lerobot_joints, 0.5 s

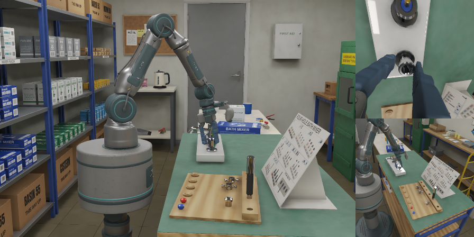R joints -25 22 127 -24 21 151, 466 162 95, 23 -6 -97, 94 -24 24, 45. Torso joints 174. Base. Camera 395 -1672 528, -6 98 -17, 100 6 0
{"j1.pos": -25.1, "j2.pos": 22.4, "j3.pos": 127.2, "j4.pos": -24.3, "j5.pos": 21.4, "j6.pos": 151.2, "grip.pos": 50, "t1.pos": 174.5, "forward.pos": 0.0, "left.pos": 0.0, "turn_left.pos": 0.0}

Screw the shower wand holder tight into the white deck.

{"j1.pos": -25.4, "j2.pos": 21.1, "j3.pos": 127.5, "j4.pos": -24.2, "j5.pos": 22.2, "j6.pos": 151.6, "grip.pos": 47, "t1.pos": 174.5, "forward.pos": 0.1, "left.pos": -0.1, "turn_left.pos": 0.0}
